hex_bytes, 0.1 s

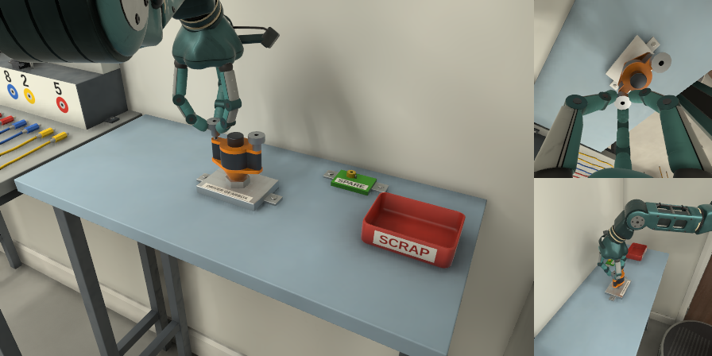R -85 277 627, 1 100 -1, -31 0 -95, 19, tips 0 -18 152, 16 9 151, -15 9 152. Base. Camera 393, -1 52 85, 100 1 0

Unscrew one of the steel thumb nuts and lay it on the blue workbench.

8037FE7C6800800800F868008008008077F4800800800800800800800
